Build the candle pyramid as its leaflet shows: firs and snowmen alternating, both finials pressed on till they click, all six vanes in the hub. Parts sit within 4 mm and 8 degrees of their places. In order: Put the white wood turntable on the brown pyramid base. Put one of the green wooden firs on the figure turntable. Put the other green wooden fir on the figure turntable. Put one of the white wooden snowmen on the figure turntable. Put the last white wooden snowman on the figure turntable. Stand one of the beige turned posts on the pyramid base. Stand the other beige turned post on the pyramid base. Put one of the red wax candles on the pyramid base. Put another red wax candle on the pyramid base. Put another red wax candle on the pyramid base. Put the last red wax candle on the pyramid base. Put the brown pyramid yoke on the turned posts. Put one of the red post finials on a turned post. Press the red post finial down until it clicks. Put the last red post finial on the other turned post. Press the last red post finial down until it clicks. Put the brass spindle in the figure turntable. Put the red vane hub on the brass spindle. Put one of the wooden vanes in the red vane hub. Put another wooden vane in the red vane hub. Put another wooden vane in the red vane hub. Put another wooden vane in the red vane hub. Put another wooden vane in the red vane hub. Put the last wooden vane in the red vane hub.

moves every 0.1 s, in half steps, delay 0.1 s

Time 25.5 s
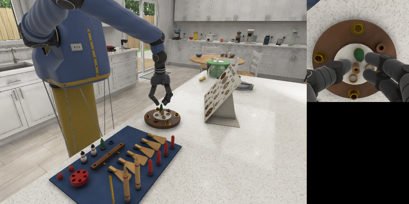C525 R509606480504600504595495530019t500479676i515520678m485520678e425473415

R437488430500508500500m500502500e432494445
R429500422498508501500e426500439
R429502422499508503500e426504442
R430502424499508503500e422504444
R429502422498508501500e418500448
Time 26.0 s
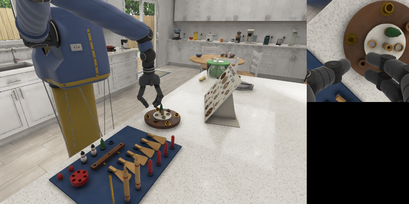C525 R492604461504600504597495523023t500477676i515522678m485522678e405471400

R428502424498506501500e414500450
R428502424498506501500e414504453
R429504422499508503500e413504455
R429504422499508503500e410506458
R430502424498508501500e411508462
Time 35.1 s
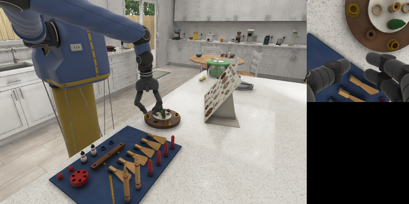C525 R490604443506600503600493505024t500476676i515522678m485522678e396477392

R421504431e417506460
R421502431e413506463
R418502430499500503500e410506465
R419504429e410506468
R421504431e410506472
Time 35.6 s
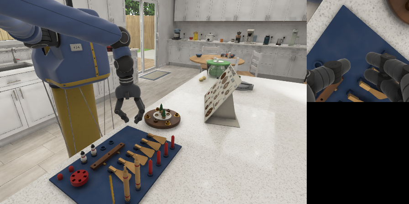C525 R469605424505600503600494505024t500476676i515522678m485522678e372478382

R421504431e410508475
R421502431e410512479
R419502429497500502500e410510482
R419502429e409512485
R422502433e412512488
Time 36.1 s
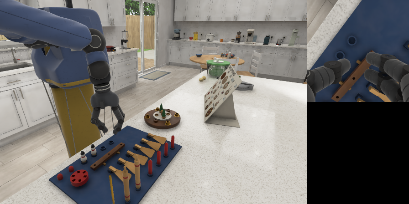C525 R448607405505600503600495505024t500476676i515522678m485522678e347480376

R428504438e419512493
R439506447
R461512468
R484518487
R497512499499500503500
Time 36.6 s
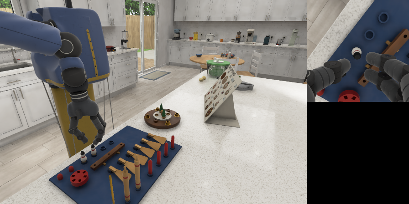C525 R435610394505600503600495505024t500476676i515522678m485522678e333483375

hold
hold
hold
R499504503
R499514503
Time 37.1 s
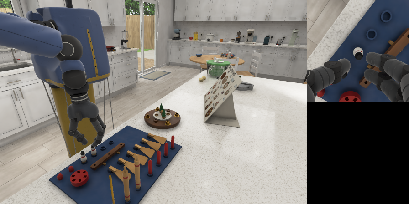C525 R435611394504600503600496505024t500476676i515522678m485522678e333483375

R502526503500502500500
R502532503t500503500i500497500m500497500
R499528503t500502499i500498499m500498499e508514497
R499518503t500502500i500497500m500497500
Rt500501500
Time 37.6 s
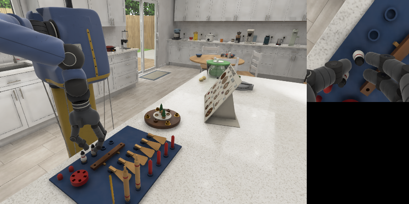C525 R435618393504600503600496504019t500478676i515520678m485520678e335486374

Rt500504499i500497499m500497499
Rt500500501i500499500m500499500
R499498503t500503499i500497499m500498499
Rt500499500i500500501m500500501
Rt500503501i500497501m500497501
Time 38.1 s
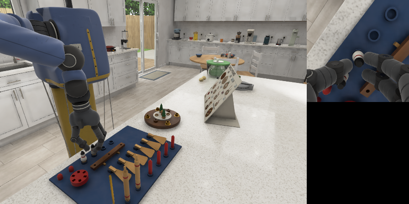C525 R435619394504600503600496504015t500481676i515517678m485518677e335487374

R501500504t500503501i500496501m500497501
R501502504i500495500m500495500
Rt500505500i500494500m500494500
Rt500501500i500499500m500494500
R499498503i500500499m500494500
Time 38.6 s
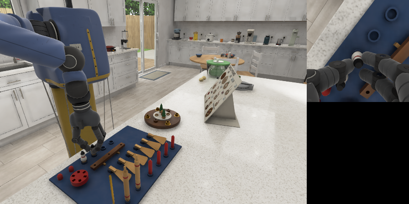C525 R435619394504600503600496504008t500483677i515515679m485512678e336487374

Rt500502499i500496498m500499499
Rt500506498i500493498m500498499
R499496503t500509497i500491497m500497498
R499486503t500509497i500491497m500496498
R502474506500498500500i500490497
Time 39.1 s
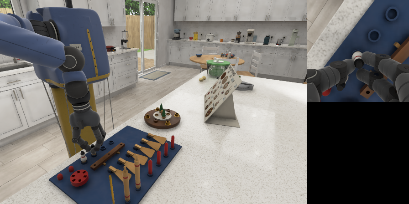C525 R435619394504600503600496504003t500485677i515515679m485507677e335487374

R519464521500492500500
R538460537500484500500
R560462558500476500500i500489496e565474509
R573466571500470500500e582470514
R581470578500466500500e591478515
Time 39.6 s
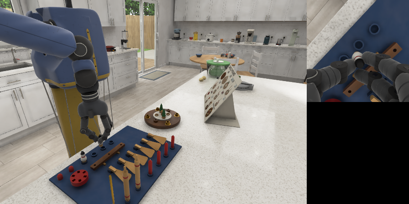C525 R446610404504600504598496520002t500486677i515515679m485505676e347480376

R581470578500464500500e590482518
R579470579502464499500e591480522
R579470579502466499500e589478526
R579470579502466499500e589480531
R581470578502466499500e589482533
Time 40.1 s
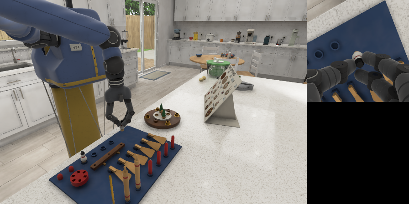C525 R467603424502600505587495549002t500486676i515515679m485505676e372474383

R582468577501466497500e589482538
R580470576499466498500e589482541
R578470577500466500500e587484545
R579468579502464499500e585484548
R581470578502466499500e582484552
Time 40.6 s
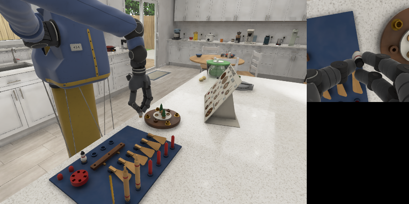C525 R488596443501600506567495574002t500486676i515515679m485505676e396468395

R581470578502466499500e583484557
R579476579502466499500e584486561
R578482577502466499500
R577494576499466498500
R576508574499466498500
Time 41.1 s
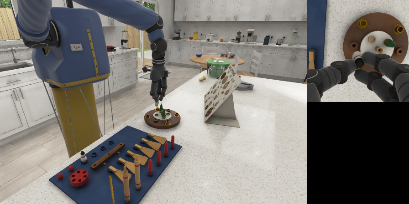C525 R509591463499600507541494591002t500486676i515515679m485505676e418464412

R569530569502470499500e579522562
R558550559502476499500
R539566539499484498500
R523572523499490498500
R510558510
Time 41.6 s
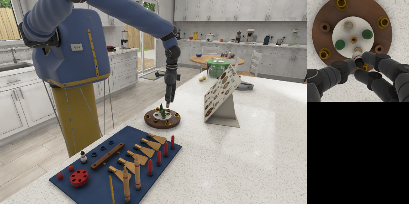C525 R522605475497600507523494597002t500486676i515515679m485505676e434472424

R502538506501498497500
R499516503
hold
R499498503
hold
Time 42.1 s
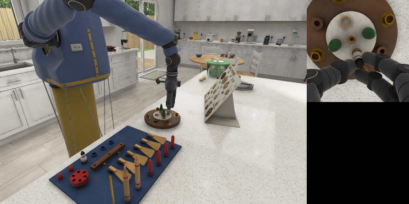C525 R523610476498600508522493597002t500486676i515515679m485505676e436476424

hold
R499504503
R499508503503502501500
R499508503
R499506503
R499504503
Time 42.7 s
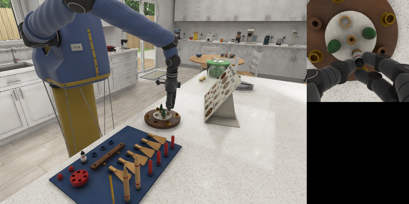C525 R523612476498600509523492597002t500486676i515515679m485505676e435478423

Rt500506498i500488495
hold
hold
R499500503t500503499i500494498
R499504503t500501500i500501500
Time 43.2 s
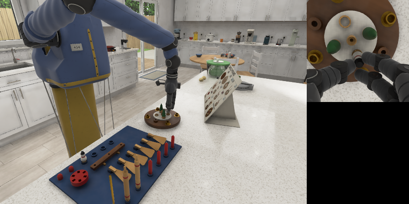C525 R523613476498600509523492597002t500486677i515515679m485505676e435479423

Rt500499500i500502500m500502500
Rt500497500i500503500m500503500
Rt500496499i500503499m500505500
Rt500492499i500506499m500511501
Rt500495500i500504499m500511502
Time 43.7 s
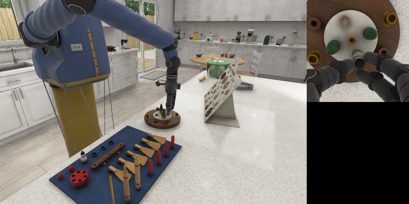C525 R522613476498600509523492597009t500482676i515519679m485509676e436479423

Ri500502500m500509502
R499496503i500499499m500505501
R501486504i500499500m500503501e503490508
R501476504
R499464503i500499500
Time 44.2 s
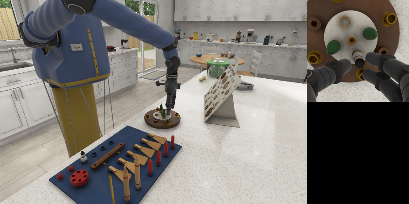C525 R523612476498600509522492597020t500478677i515521678m485519678e435477423

R494460499
R483454485498498501500
R466456468498496501500t500499500i500501500m500502500
R445470448500494500500e446472457
R429488432500494500500e435482445
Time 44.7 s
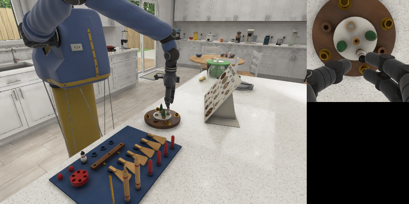C525 R518602471498600508521492598021t500477677i515521678m485521678e427469418

R420498424498494501500t500499500e430488441
R420502424498494501500e429492442
R422500425498494501500e428490448
R423500427498494501500e427492451
R421500428498492501500e424492453
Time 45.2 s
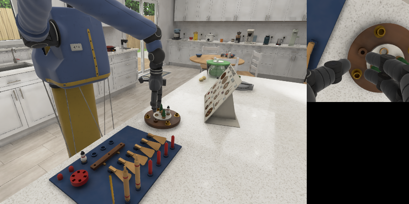C525 R498602451498600508515493599023t500476677i515522678m485522678e407465403

R420502426498492501500e422496454
R422500425498494501500e422496457
R422500425498494501500e422496461
R422500425498494501500e422496464
R422502425498494501500e413518455
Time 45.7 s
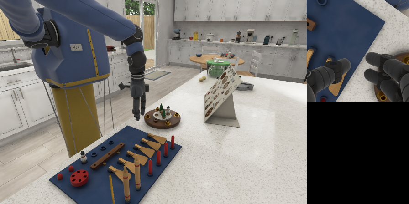C525 R477603431498600507509494599023t500476677i515522678m485522678e385463392

R422500425498494501500e407534450
R420502424499494503500
R422500425498494501500e408532462
R423500427498494501500e405538464
R420500426498494501500
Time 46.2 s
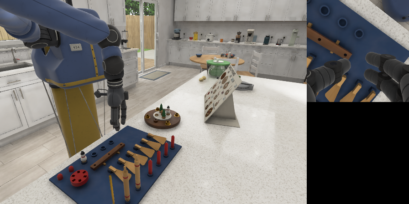C525 R457603410498600506503494600023t500476677i515522678m485522678e360471381

R422500425498492501500
R423500427498492501500
R424502429498494501500
R433512435498496501500e425538484
R445526448498496501500e443546484
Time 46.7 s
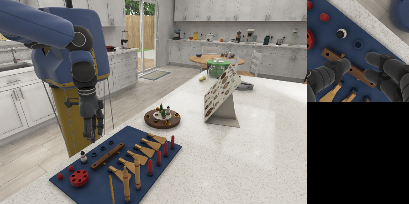C525 R436604390498600506497494600023t500476677i515522678m485522678e337476377

R468532471e473536489
R489528491
R499512503
hold
R501496504497500499500
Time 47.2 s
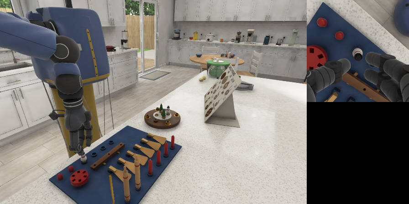C525 R431611385497600506496494600023t500476677i515522678m485522678e333481375

R499498503
hold
hold
hold
hold
R502496503
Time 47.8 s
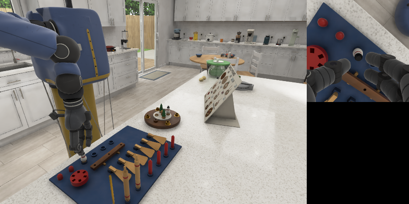C525 R431611384497600505496495600023t500476677i515522678m485522678e334481375

hold
hold
hold
R499502503
R501512504502500499500
R501524504
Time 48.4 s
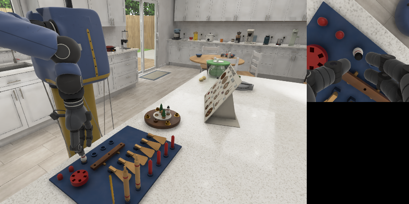C525 R431612385497600505496495600023t500476677i515522678m485522678e334482375

R499532503t500501500i500499500m500499500
R499528503t500504499i500497499m500497499
R499518503t500503500i500497500m500497500
Rt500503499i500497499m500498499
Rt500499500i500501500m500501500
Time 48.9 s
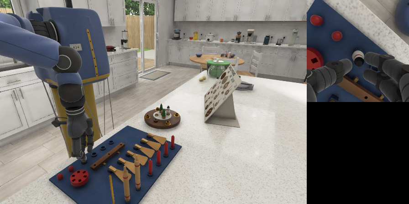C525 R431619385497600506496494600018t500479676i515519678m485519678e335486374

Rt500500501i500500501m500499500
Rt500500501i500500501m500500501
R499498503t500503500i500496500m500497500
R499502503t500506499i500494499m500495500
R499504503t500506500i500494500m500495500
Rt500505500i500495500m500495500
